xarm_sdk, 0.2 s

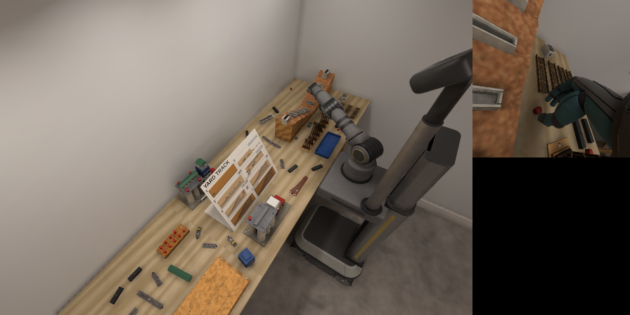R 414 -440 42, -1 0 -100, -63 -77 0, 25, tips 12 20 104, 18 58 106, 3 58 105. Base. Camera 49 900 1091, 44 -48 -76, -80 -60 -8
arm.set_servo_cartesian([414.5, -440.1, 41.6, 179.8, 0.3, -39.3])
arm.set_gripper_position(266)
arm.move_thumb(12.4, 20.2, 104.4)
arm.move_index(18.0, 57.9, 105.7)
arm.move_middle(3.1, 58.2, 105.2)
base.move(0.0, 0.0, 0.0)

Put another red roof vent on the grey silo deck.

arm.set_servo_cartesian([414.5, -440.2, 14.1, 180.1, 0.5, -39.7])
arm.set_gripper_position(264)
arm.move_thumb(12.6, 20.3, 104.8)
arm.move_middle(3.1, 58.6, 105.2)
base.move(0.1, 0.1, 0.0)
